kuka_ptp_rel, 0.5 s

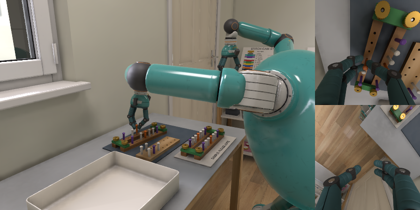R joints 118 112 -59 126 121 -105 0, 349 -348 252, -1 0 -100, 68 74 -1, 29, tips 0 -24 145, 12 23 147, -12 23 147. L joints 119 44 -85 77 -89 85 -118, 605 89 63, 7 9 -99, -100 -5 -7, 3, tips 0 5 144, 12 -17 147, -12 -12 147. Torso joints 360. Base. Camera -55 900 445, 54 -80 -27, -83 -56 -2

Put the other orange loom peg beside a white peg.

R: GRIP(29.6)
L: PTP_REL {A1 -0.44, A2 -0.04, A3 -0.15, A4 -0.13, A5 -0.29, A6 -0.43, A7 -0.13}
L: GRIP(0.0)
